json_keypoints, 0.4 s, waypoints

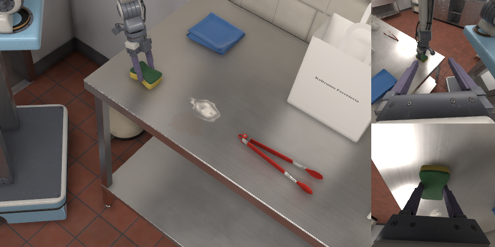R 681 -210 26, 22 -22 -95, 71 71 0, 47. L 602 60 304, -7 -87 -48, -100 4 7, 80. Camera 554 -1338 1195, 15 61 -78, 99 -13 9
{"right": {"points": [654.7, -183.5, 140.0, 656.7, -233.8, 26.0, 704.4, -186.2, 25.7]}, "left": {"points": [610.5, 164.6, 362.5, 552.2, 62.1, 307.8, 651.9, 57.9, 301.0]}}

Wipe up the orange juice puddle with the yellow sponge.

{"right": {"points": [654.2, -183.4, 137.8, 656.8, -233.0, 23.8, 703.5, -186.3, 23.6]}, "left": {"points": [610.4, 164.6, 362.6, 552.1, 62.0, 308.0, 651.8, 57.8, 301.1]}}
